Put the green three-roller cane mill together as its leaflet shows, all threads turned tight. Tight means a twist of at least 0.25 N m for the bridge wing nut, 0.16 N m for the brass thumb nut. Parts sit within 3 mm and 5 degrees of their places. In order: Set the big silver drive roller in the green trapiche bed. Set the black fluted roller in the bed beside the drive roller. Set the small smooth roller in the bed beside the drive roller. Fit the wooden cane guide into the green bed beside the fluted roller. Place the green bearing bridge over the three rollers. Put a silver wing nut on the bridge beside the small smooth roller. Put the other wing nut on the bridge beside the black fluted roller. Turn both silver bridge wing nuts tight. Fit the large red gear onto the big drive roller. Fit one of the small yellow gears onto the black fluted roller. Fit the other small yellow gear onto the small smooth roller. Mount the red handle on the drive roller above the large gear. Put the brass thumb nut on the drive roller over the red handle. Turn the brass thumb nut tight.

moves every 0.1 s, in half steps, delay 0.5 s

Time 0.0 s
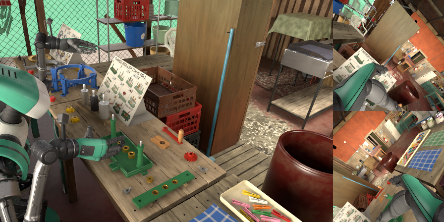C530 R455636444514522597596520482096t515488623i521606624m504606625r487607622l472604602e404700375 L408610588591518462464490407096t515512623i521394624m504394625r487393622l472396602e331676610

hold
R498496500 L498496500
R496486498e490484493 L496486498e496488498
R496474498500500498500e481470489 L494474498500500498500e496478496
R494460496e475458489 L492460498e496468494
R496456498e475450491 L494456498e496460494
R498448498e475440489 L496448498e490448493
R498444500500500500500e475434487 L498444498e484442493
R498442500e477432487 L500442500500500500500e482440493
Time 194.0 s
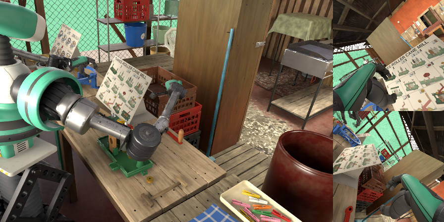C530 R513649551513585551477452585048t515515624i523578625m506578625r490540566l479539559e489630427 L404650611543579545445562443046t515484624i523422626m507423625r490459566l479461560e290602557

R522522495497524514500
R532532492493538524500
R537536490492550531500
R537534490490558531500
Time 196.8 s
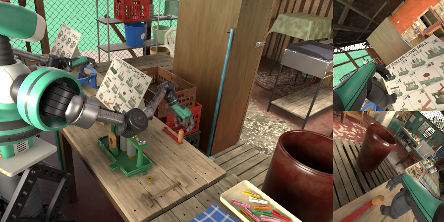C530 R532686541500600500593500462048t515515624i523578625m506578625r490540566l479539559e475641471 L404650611543579545445562443046t515484624i523422626m507423625r490459566l479461560e290602557

R492554506500498500500
R496556502e492508504
R500552498
R500540500
R498522500
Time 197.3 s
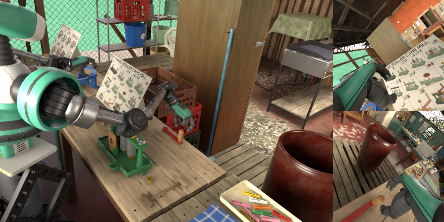C530 R532688541500600500593500462048t515515624i523578625m506578625r490540566l479539559e474642472 L404650611543579545445562443046t515484624i523422626m507423625r490459566l479461560e290602557

hold
hold
R502500498
hold
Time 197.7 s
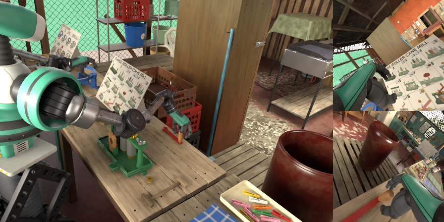C530 R531700542500600500593500463048t515515624i523578625m506578625r490540566l479539559e472643473 L404650611543579545445562443046t515484624i523422626m507423625r490459566l479461560e290602557

hold
R500498500
hold
Rt500503500i500497500m500497500
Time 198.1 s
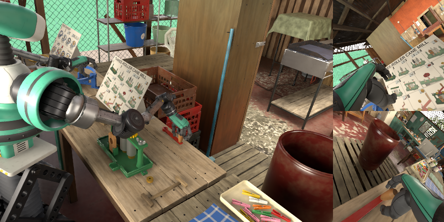C530 R531701542500600500593500463048t515515624i523578625m506578625r490540566l479539559e472644473 L404650611543579545445562443046t515484624i523422626m507423625r490459566l479461560e290602557

Rt500505500i500495500m500495500
Rt500505500
Rt500505500i500495500m500495500
Rt500504500i500495500m500495500
Rt500504500i500495500m500495500
Rt500504500i500495500m500495500
Rt500504500i500495500m500495500
